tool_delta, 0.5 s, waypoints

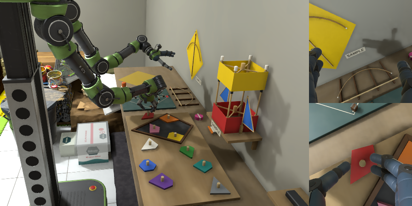R -14 795 1510, 7 92 38, 99 0 -17, 34, tips 0 -26 145, 12 25 147, -12 25 146. L 131 583 1791, 94 35 0, -14 36 -92, 126, tips 0 75 145, 12 -74 147, -12 -74 147. Base. Camera 866, 1 45 89, 100 -3 0

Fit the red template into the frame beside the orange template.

R491500523500501500483t500508500i500490500m500491500 L500500500 B500500500
